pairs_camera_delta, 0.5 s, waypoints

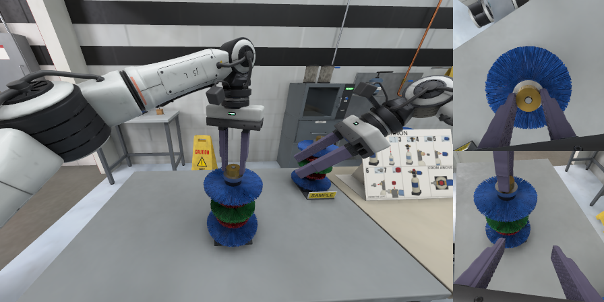R 207 37 422, -66 53 53, 34 -41 85, 78. L 19 45 417, 0 90 43, -94 -15 30, 39. Base. Camera 468, 0 -90 -43

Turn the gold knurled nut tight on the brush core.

R: position x=+0 y=+1 z=+0 rotation rx=-0.1 ry=+0.1 rz=-0.2 | L: position x=+0 y=-2 z=-1 rotation rx=+0.0 ry=+5.0 rz=+2.4 grip=+11 | base forward=-1 left=+0 turn_left=+0.0
